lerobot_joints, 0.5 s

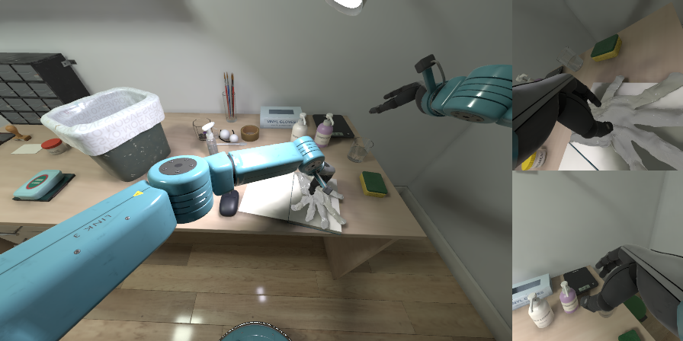R joints 130 64 -115 107 -137 50 -54, 675 -332 1024, 61 42 -68, 66 -74 14, 59, tips 16 14 124, 21 94 126, 4 81 125. L joints 88 -15 -90 50 64 -48 19, 570 -196 776, 0 1 -100, -62 78 1, 22, tips 16 -21 124, 16 -72 125, 6 -43 73. Torso joints 191. Camera 200 3 1244, 69 2 -72, 3 -100 0
{"right_j1.pos": 130.3, "right_j2.pos": 64.0, "right_j3.pos": -115.4, "right_j4.pos": 106.5, "right_j5.pos": -137.1, "right_j6.pos": 50.0, "right_j7.pos": -54.2, "right_grip.pos": 61, "right_thumb_x.pos": 15.5, "right_thumb_y.pos": 13.7, "right_thumb_z.pos": 124.4, "right_index_x.pos": 21.2, "right_index_y.pos": 94.3, "right_index_z.pos": 125.7, "right_middle_x.pos": 4.2, "right_middle_y.pos": 80.8, "right_middle_z.pos": 124.9, "left_j1.pos": 87.7, "left_j2.pos": -15.3, "left_j3.pos": -89.7, "left_j4.pos": 49.5, "left_j5.pos": 63.7, "left_j6.pos": -48.3, "left_j7.pos": 19.1, "left_grip.pos": 23, "left_thumb_x.pos": 15.8, "left_thumb_y.pos": -20.6, "left_thumb_z.pos": 124.5, "left_index_x.pos": 15.7, "left_index_y.pos": -72.4, "left_index_z.pos": 125.4, "left_middle_x.pos": 6.2, "left_middle_y.pos": -43.5, "left_middle_z.pos": 72.7, "t1.pos": 191.2}

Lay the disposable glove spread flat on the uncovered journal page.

{"right_j1.pos": 130.3, "right_j2.pos": 64.0, "right_j3.pos": -115.4, "right_j4.pos": 106.6, "right_j5.pos": -137.1, "right_j6.pos": 50.0, "right_j7.pos": -54.2, "right_grip.pos": 62, "right_thumb_x.pos": 14.7, "right_thumb_y.pos": 13.5, "right_thumb_z.pos": 124.2, "right_index_x.pos": 21.1, "right_index_y.pos": 94.4, "right_index_z.pos": 125.7, "right_middle_x.pos": 4.2, "right_middle_y.pos": 80.6, "right_middle_z.pos": 124.9, "left_j1.pos": 93.9, "left_j2.pos": -12.7, "left_j3.pos": -84.1, "left_j4.pos": 55.7, "left_j5.pos": 68.8, "left_j6.pos": -57.3, "left_j7.pos": 17.8, "left_grip.pos": 41, "left_thumb_x.pos": 15.6, "left_thumb_y.pos": -9.4, "left_thumb_z.pos": 124.5, "left_index_x.pos": 15.5, "left_index_y.pos": -84.1, "left_index_z.pos": 125.4, "left_middle_x.pos": 6.2, "left_middle_y.pos": -43.5, "left_middle_z.pos": 74.7, "t1.pos": 191.3}
